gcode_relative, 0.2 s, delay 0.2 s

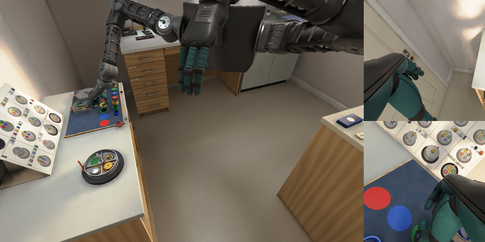R 325 -579 914, 1 -2 -100, 80 -59 2, 11, tips 17 28 106, 18 64 108, 6 44 74, -10 40 65. L 520 81 1338, 0 0 -100, -100 0 0, 96, tips 15 12 123, 21 -106 124, 4 -106 125, -13 -107 122. Base. Camera 872 220 1537, -66 -34 -67, -42 91 -4

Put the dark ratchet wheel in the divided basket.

T1 G91 G1 X-7.1 Y-6.0 Z-5.2 A-0.2 B0.2 C0.7 S10.3
